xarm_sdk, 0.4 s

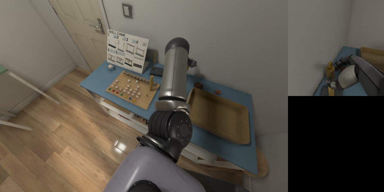R 147 -788 978, 11 -71 -70, -99 -12 -3, 32, tips 13 17 104, 20 62 105, 5 62 105, -8 34 55. Base. Head -55 58. Camera 89 -60 1492, 30 -43 -85, -82 -57 0
arm.set_servo_cartesian([147.0, -787.9, 978.1, -177.1, -45.8, -85.3])
arm.set_gripper_position(342)
arm.move_thumb(12.6, 16.9, 104.2)
arm.move_index(19.8, 62.0, 105.2)
arm.move_middle(5.4, 61.8, 105.2)
arm.move_ring(-8.4, 34.2, 55.0)
base.move(0.0, 0.0, 0.0)
head.move(-55.0, 57.9)

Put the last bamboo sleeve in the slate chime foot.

arm.set_servo_cartesian([142.9, -762.0, 1004.6, -177.2, -45.8, -85.3])
arm.set_gripper_position(375)
arm.move_thumb(12.6, 15.1, 104.2)
arm.move_index(19.9, 63.9, 104.7)
arm.move_middle(4.8, 63.9, 105.2)
arm.move_ring(-8.4, 34.3, 54.5)
